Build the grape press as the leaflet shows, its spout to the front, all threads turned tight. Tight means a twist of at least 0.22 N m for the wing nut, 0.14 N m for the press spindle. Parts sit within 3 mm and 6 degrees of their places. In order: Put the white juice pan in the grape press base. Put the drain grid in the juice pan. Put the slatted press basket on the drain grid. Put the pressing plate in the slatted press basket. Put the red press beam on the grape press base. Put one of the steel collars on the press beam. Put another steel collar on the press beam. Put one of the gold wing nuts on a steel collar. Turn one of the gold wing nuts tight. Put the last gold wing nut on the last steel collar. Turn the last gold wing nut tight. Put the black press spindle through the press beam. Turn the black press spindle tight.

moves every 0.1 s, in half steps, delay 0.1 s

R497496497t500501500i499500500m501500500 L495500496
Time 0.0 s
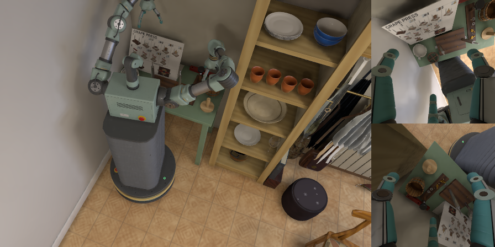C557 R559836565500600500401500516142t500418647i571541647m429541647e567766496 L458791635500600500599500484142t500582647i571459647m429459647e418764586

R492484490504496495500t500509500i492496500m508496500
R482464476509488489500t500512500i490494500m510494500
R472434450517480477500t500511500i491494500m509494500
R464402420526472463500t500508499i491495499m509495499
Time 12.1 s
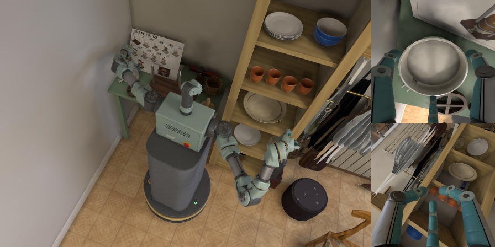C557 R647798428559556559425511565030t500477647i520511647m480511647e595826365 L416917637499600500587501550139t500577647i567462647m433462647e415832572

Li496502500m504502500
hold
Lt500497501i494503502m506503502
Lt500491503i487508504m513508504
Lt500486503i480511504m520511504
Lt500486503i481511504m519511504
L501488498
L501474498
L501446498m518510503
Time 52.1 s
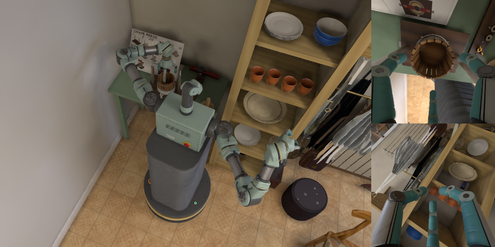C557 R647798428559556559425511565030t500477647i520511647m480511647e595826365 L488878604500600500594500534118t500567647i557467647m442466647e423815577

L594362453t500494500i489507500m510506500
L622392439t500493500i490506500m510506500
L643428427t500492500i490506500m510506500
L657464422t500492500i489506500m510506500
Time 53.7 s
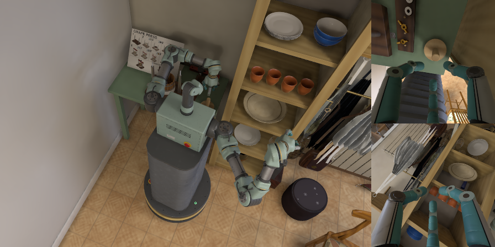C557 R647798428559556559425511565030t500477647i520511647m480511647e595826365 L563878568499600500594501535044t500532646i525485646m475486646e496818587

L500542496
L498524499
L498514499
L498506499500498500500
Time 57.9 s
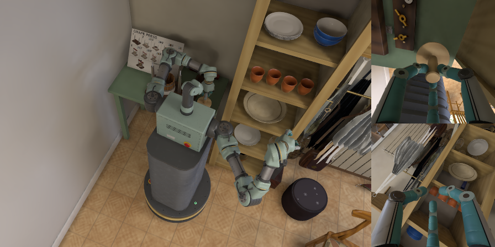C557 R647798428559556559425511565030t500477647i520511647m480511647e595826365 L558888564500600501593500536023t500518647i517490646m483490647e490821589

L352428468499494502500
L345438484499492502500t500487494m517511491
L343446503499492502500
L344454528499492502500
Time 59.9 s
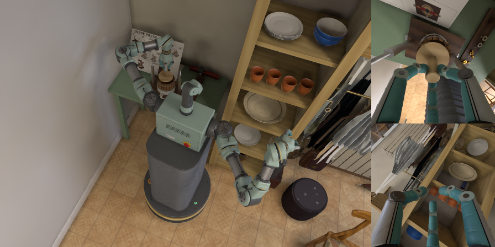C557 R647798428559556559425511565030t500477647i520511647m480511647e595827365 L487865604499600500587501549022t500518647i517490646m483490647e423811576

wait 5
L501496498
hold
hold
L501506498
L501520498499500497500
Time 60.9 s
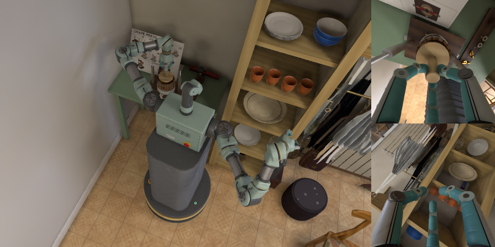C557 R647798428559556559425511565030t500477647i520511647m480511647e595827365 L487866604499600500587500549022t500518647i517490646m483490647e423811576

L501542498
L500562500
L500576500
L498582499
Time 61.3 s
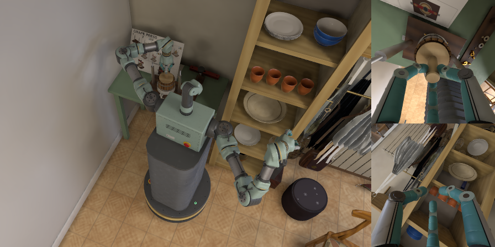C557 R647798428559556559425511565030t500477647i520511647m480511647e595827365 L488871604500600500587500549022t500518647i517490646m483490647e423814576

L499582497
L499576497
L499562497
L499544497
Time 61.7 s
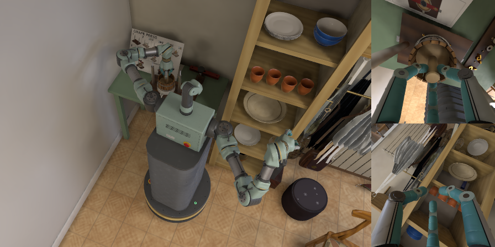C557 R647798428559556559425511565030t500477647i520511647m480511647e595827365 L488884604500600500587500549022t500518647i517490646m483490647e423820577

L499524497i484509491m516512490
hold
hold
hold
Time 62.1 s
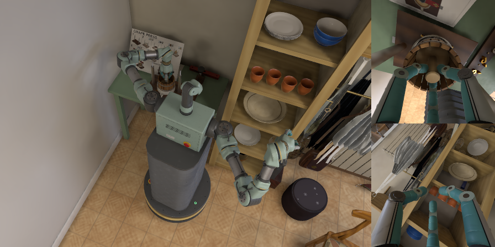C557 R647798428559556559425511565030t500477647i520511647m480511647e595827365 L488890604500600500587500549022t500518647i516490646m482490646e423823577

L498498499
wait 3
Lt500494497i492505496m509506496
Lt500501500i499500500m501500500
Lt500501500i501499500m499499500
Lt500502500i502498500m498499500
Lt500503500i503498500m497498500
Lt500509500i507496500m493496500
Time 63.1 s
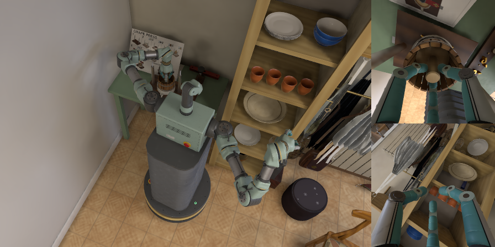C557 R647798428559556559425511565030t500477647i520511647m480511647e595827365 L488890604501600500587500549027t500520647i518489646m481489647e423823577

Lt500511500i508496500m492495500
Lt500508500m495497500
hold
hold
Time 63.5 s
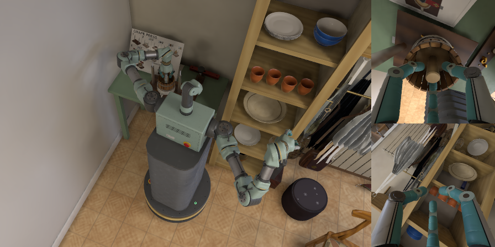C557 R647798428559556559425511565030t500477647i520511647m480511647e595827365 L488890604500600500587500549042t500529647i524485646m474485647e423823577

L499486497
L499464497
L499438497
L499418497
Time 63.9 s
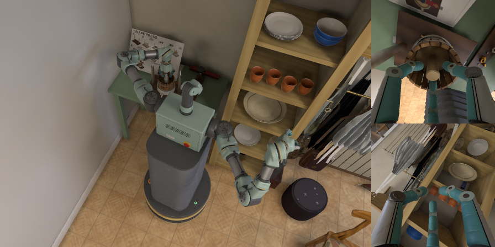C557 R647798428559556559425511565030t500477647i520511647m480511647e595827365 L488888604500600500587500549046t500531647i527484646m473485647e423822577

L499422497
L499446497
hold
hold
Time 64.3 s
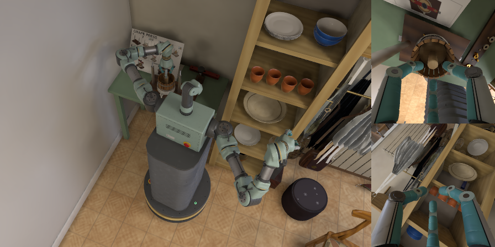C557 R647798428559556559425511565030t500477647i520511647m480511647e595826365 L488877604501600500587500549046t500531647i527484646m473485647e423818577

hold
hold
L498496499
R499490497e500492500 L498488499e502488501
R499476497e500478500 L498476499e502474501
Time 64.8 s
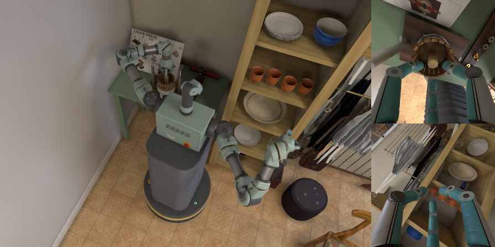C557 R647798428559556559425511565030t500477647i520511647m480511647e595826365 L488877604500600500587500549046t500531647i527484646m473485647e423817577

R499458497e500458500 L501458498e502456501
R499440497e500442500 L501440498e502444501
R499426497e500428500 L499426497e502434501
R498424499e500426500 L499424497e502432501
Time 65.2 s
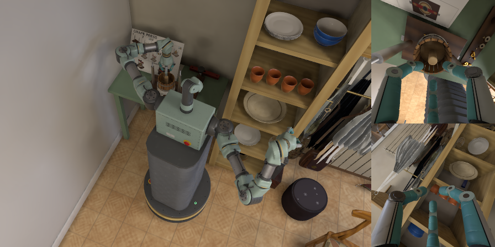C557 R647792428559556559425511565030t500477647i520511647m480511647e595821365 L488870604500600500587500549046t500531647i527484646m473485647e423812577

R498428499e500430500 L498428499e502432501
R498432499e502434501 L498432499e502434501
R499436497e502438501 L498436499e502436501
R499436497e502438501 L499436497e502438501
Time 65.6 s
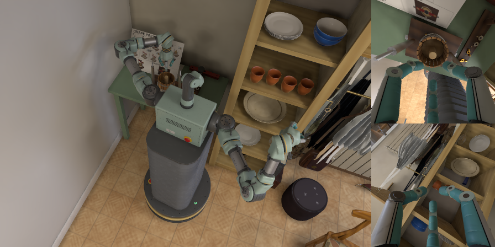C557 R647782428559556559425511565030t500477647i520511647m480511647e595810365 L488860604500600500587500549046t500531647i527484646m473485647e423801577

R499440497e500442500 L499440497e502440501
R497450497e500450500 L499448497e502446501
R497464497e502468501 L499464497e500458500
Re499486502 Le502474501
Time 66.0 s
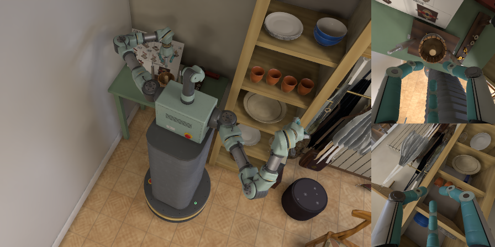C557 R647772428559556559424511565030t500477647i520511647m480511647e595801365 L488850604500600500587500549046t500531647i527484646m473485647e423792577

R499492497
hold
L498496499
hold
hold
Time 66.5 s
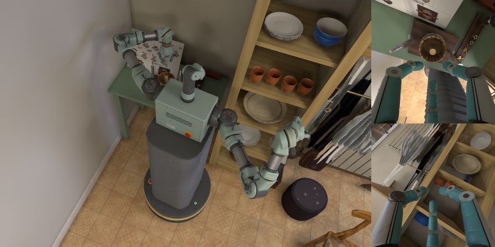C557 R647770428559556559425511565030t500477647i520511647m480511647e595799365 L488849604500600500587500549046t500531647i527484646m473485647e423789577

B500500499
B500501493
B499502482
B498503469
B497504458
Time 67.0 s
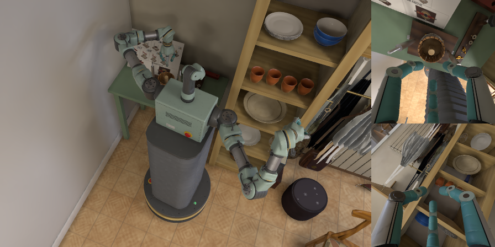C557 R646770425560556558426511566030t500477647i520511647m480511647e592799363 L490849605500600500588500547046t500531647i527484646m473485647e425789579

B497506447
B497507438
B497508430
B496508424
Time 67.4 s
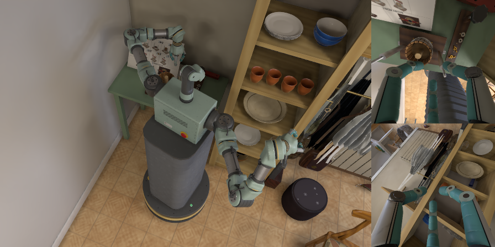C557 R636770407567556549436511576030t500477647i520511647m480511647e574799353 L508849607500600500594500534046t500531647i527484646m473485647e439789590

B496509419
B496509417
B496509417
B496508419
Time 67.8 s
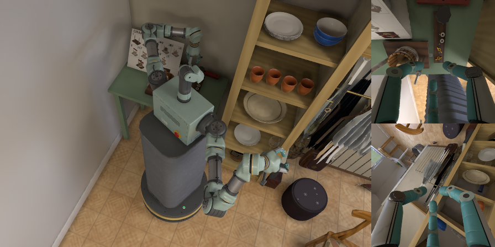C557 R619770385575556535452511587030t500477647i520511647m480511647e544799343 L532849606500600499599500515046t500531647i527484646m473485647e465789605

B496508423
B496508428
B496507436
B497506445
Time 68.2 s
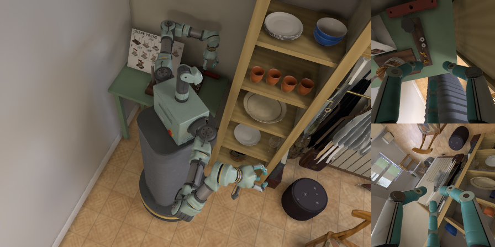C557 R591770362582556515475511596030t500477647i520511647m480511647e512799340 L561849598500600499600500490046t500531647i527484646m473485647e493789612

B498505456
B498504467
B499502480
hold
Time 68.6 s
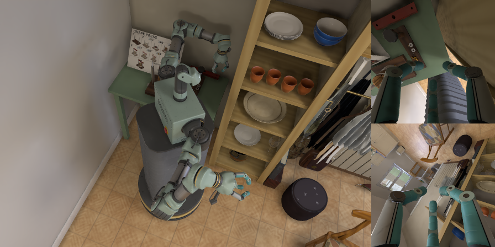C557 R575770354583556504487511599030t500477647i520511647m480511647e493799342 L575849591500600499598500478046t500531647i527484646m473485647e510789614

hold
hold
hold
hold
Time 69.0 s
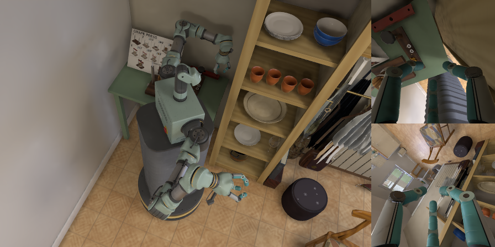C557 R572770352583556502490511599030t500477647i520511647m480511647e491799342 L578849590500600499597500476046t500531647i527484646m473485647e512789614

L497498501500502500500
L497496507500508500500t500504499i504498500m496498499
L496498518500518500500
L493516539503540499500m497498500
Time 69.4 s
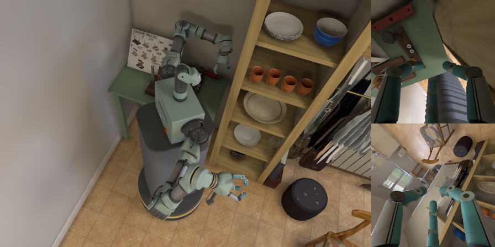C557 R572770352583556503490511599030t500477647i520511647m480511647e491799342 L578849590500600499597500475046t500531647i527484646m473485647e512789614

L490538559503560499500t500501500
L485566581503580499500
R497498501 L485584596503592499500
L482598606504600500500
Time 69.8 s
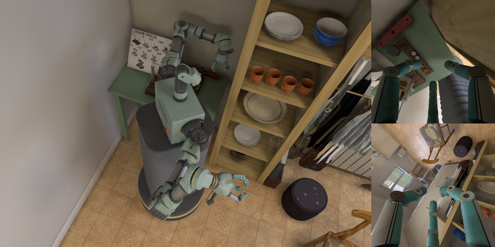C557 R572770352583556503490511599030t500477647i520511647m480511647e491799342 L577854598500600500587500450054t500535646i530482646m470483647e509790615

L482606611505604498500
L483612613507606499500
L483614615506604501500
L481616614506604501500
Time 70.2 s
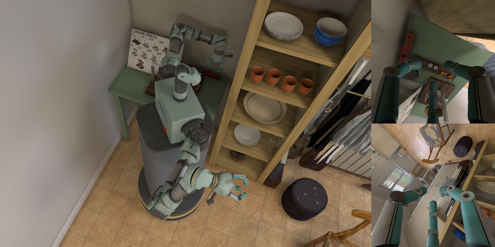C557 R572770352583556502490511599030t500477647i520511647m480511647e491799342 L575870614501600502549501413054t500535646i530482646m470483647e505795616

L482618611506604501500
L484618603506600501500
L484614592508594502500
L488600569506574501500
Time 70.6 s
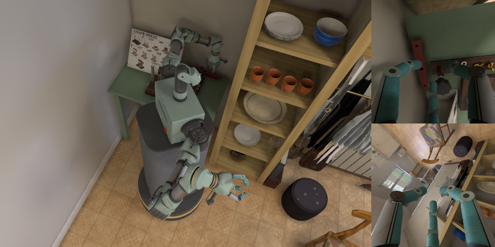C557 R572770352583556503490511599030t500477647i520511647m480511647e491799342 L572888632502600503497503400054t500535646i530482646m470483647e508803615

L491582549506554501500
L495560526
L497542512502516501500
L498526504
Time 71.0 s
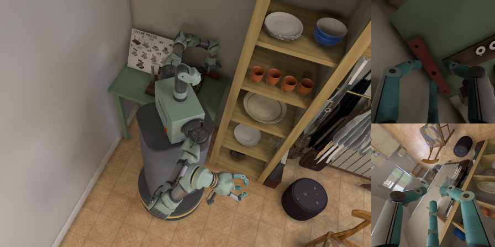C557 R572770353583556503490511599030t500477647i520511647m480511647e491799342 L571903641502600505463506407054t500535646i530482646m470483647e513810614

L497516501
hold
hold
hold
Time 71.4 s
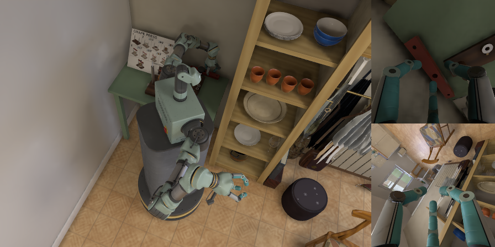C557 R572770352583556502490511599030t500477647i520511647m480511647e491799342 L571907642502600505461506408054t500535646i530482646m470483647e514813613

hold
Lt500493500i508495501m492495501
hold
Lt500493500i508495501m491495501
Li509495501m491495501
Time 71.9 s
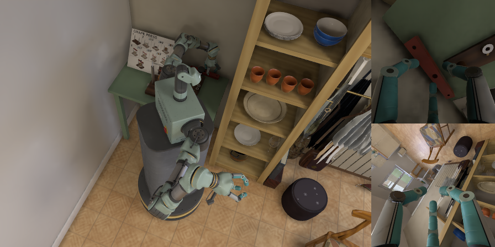C557 R572770352583556502490511599030t500477647i520511647m480511647e491799342 L571907642502600505461506408059t500529646i537479647m464479648e514813613

Li509495500m491495500
Li509495500m491495500
Li509495500m491495500
Li509495499m491495499
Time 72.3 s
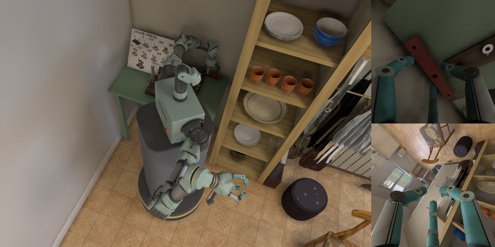C557 R572770353583556502490511599030t500477647i520511647m480511647e491799342 L571907642502600505461506408073t500527646i546473648m454473648e514813613

Li509495499m491495499
Li508496499m491495499
hold
Li504498500m495497500
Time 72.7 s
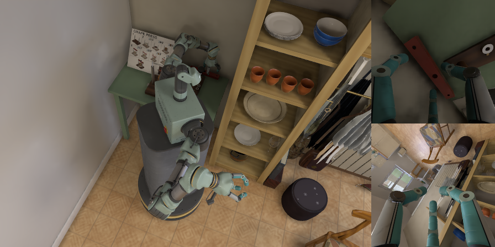C557 R572770353583556502490511599030t500477647i520511647m480511647e491799342 L571907642502600505461506408088t500527646i556468647m444467647e514813613

Li504498500m496498500
Li503498500m496498500
L500500500i506496499m493496499
L503516508i506496499
L506534516
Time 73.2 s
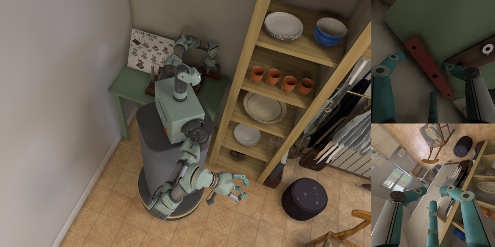C557 R572770353583556502490511599030t500477647i520511647m480511647e491799342 L571907642502600505461506408098t500527646i562464647m436463647e514813613

L505556518500498500500i503498500
L505568513
L502564505
L500550500
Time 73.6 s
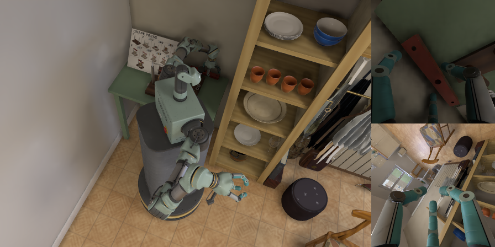C557 R572770353583556502490511599030t500477647i520511647m480511647e491799342 L572916644502600505461505408104t500526646i566462646m434462647e519818611

L498528499
hold
hold
hold
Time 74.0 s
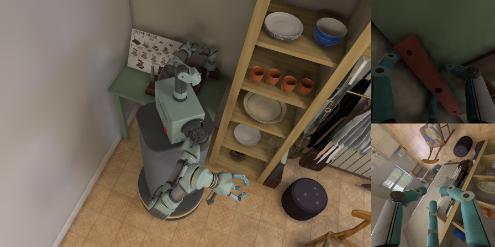C557 R572770352583556503490511599030t500477647i520511647m480511647e491799342 L572921645502600505462506408104t500526646i566462647m434462647e522823608

hold
L498498499t500490502i491505502m510506502
Li483510504m517510504
Lt500489501i483510504m517510504
Lt500485496i483510502m517511502
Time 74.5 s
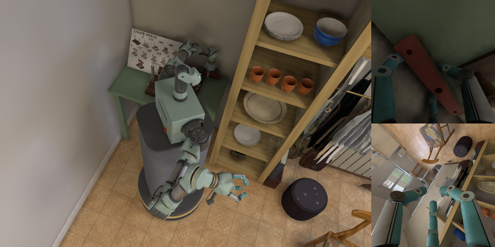C557 R572770353583556502490511599030t500477647i520511647m480511647e491799342 L572921645502600506461506408084t500518648i557467649m443466649e522824608

Lt500483495i484511501m516512501
Lt500481493i485513500m515514500
Li486516500m513517500
Li489518500m511520500
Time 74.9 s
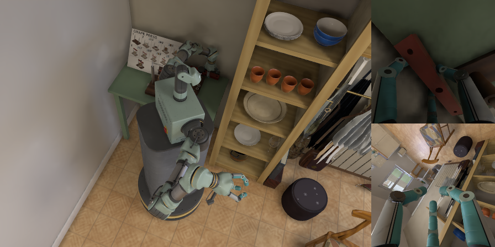C557 R572770352583556502490511599030t500477647i520511647m480511647e491799342 L572921645502600505461506408069t500515649i546469650m453468650e522824608

Li490517499m510519499
Li492516499m509519499
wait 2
L514498489
L530498478
L548498467
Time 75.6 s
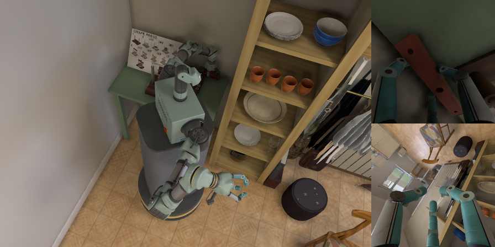C557 R572770352583556502490511599030t500477647i520511647m480511647e491799342 L572921645502600505461506408068t500515649i545469650m453469650e522824608

L558498460
L557498462501500498500
L549498465
L532498477
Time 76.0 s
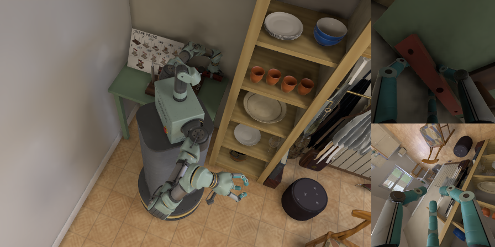C557 R572770353583556502490511599030t500477647i520511647m480511647e491799342 L579921640502600505461506408068t500515649i545469650m453469650e527824606

hold
hold
hold
hold
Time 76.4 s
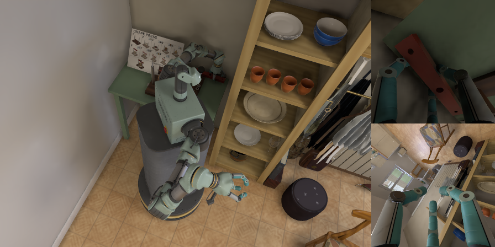C557 R572770352583556503490511599030t500477647i520511647m480511647e491799342 L583921637502600505461506408068t500515650i545469650m453469650e530824605

hold
Lt500498498i509495500m491495500
Lt500509497i511494499
Lt500509498i514492498m488494499
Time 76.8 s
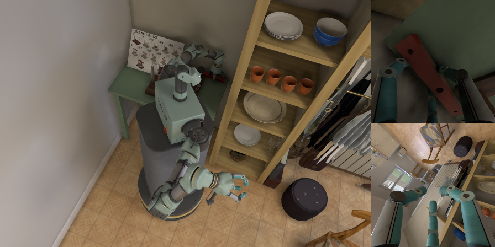C557 R572770352583556502490511599030t500477647i520511647m480511647e491799342 L583921637502600505461506408069t500516649i545469650m453468650e530824605

Lt500509497i514493497m486494497
Lt500512500i511496498m488495497
Lt500506500i509498498m492498498
Lt500502501i504501499
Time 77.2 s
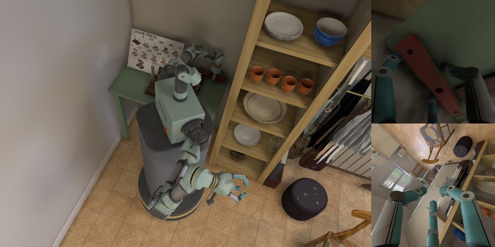C557 R572770352583556502490511599030t500477647i520511647m480511647e491799342 L583921637503600505461506408103t500528647i563460648m436460648e530824605

Lt500497500i502501499m499501499
Lm500501499
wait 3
L474496508
L451496515
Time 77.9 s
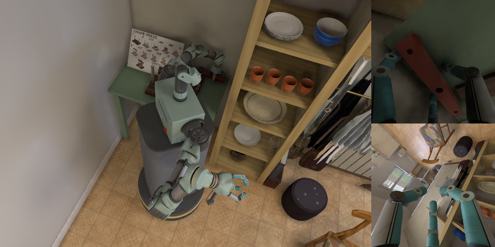C557 R572770352583556502490511599030t500477647i520511647m480511647e491799342 L583921637503600506461506408104t500527647i566461647m434462647e530824605

L435496521
L435496521
L454496514500502500500
hold
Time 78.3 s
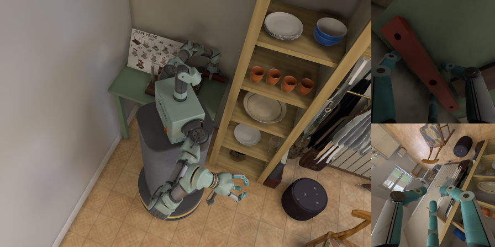C557 R572770352583556503490511599030t500477647i520511647m480511647e491799342 L576921640503600506461506408104t500527647i566461647m434462647e523823608

hold
hold
hold
hold
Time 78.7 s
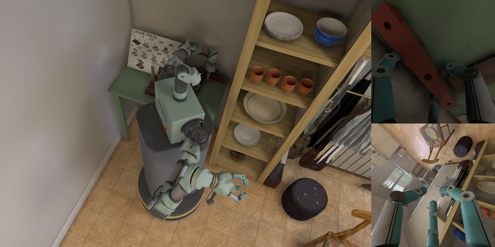C557 R572770352583556502490511599030t500477647i520511647m480511647e491799342 L573921641502600506461506408104t500527647i566461647m434462647e520822609

Lt500490500i497503500m505503500
Lt500489501i486509503m517510503
Lt500489501i483510504m517510504
Lt500486498i483510503m516511502
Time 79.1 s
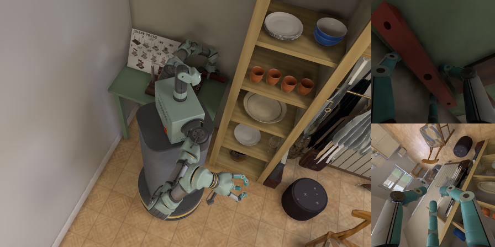C557 R572770353583556502490511599030t500477647i520511647m480511647e491799342 L573921641502600506461506408093t500520647i563463647m439464647e520822609

L499498497t500486497i484511502m516512501
Lt500482494i485513500m515513500
Lt500480492i487516500m513516500
Lt500476488i489517500m511519499
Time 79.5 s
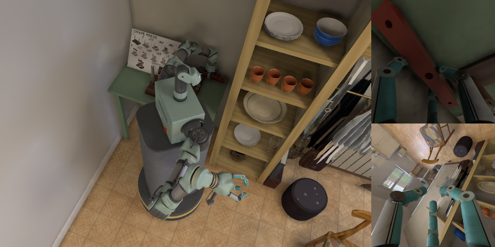C557 R572770352583556502490511599030t500477647i520511647m480511647e491799342 L573921641502600506461506408072t500515649i549467650m451468649e520822609

Lt500474484m510520499
hold
hold
hold
hold
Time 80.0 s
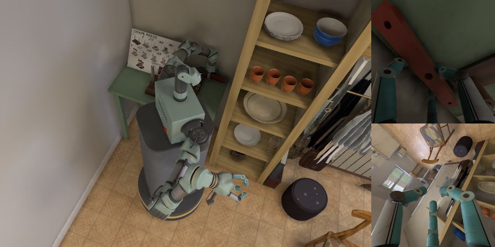C557 R572770352583556502490511599030t500477647i520511647m480511647e491799342 L573921641502600505461506408069t500513648i547467650m453468649e520822609

L497484501
L497464501
L497428501500498500500
L496390498501496498500
